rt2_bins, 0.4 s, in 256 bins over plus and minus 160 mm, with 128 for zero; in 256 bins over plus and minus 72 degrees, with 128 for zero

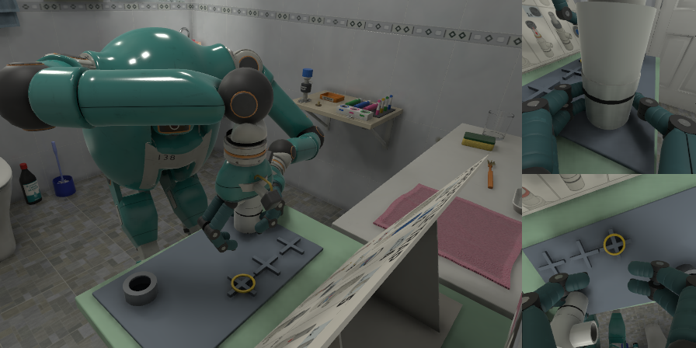R 603 -115 896, -1 2 -100, -6 -100 -2, 42, tips 0 -30 129, 12 29 131, -12 29 131. L 478 -13 832, 53 -82 -20, -84 -54 1, 50, tips 0 34 145, 12 -33 146, -12 -34 146. Camera 966 -380 1254, -69 55 -47, 61 79 4

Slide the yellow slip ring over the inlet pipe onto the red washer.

0 135 123 80 128 128 150 170 128 128 128 128 128 128 128 128 128 128 128 128 128 128 128 183 128 128 128 128 128 128 128 128 128
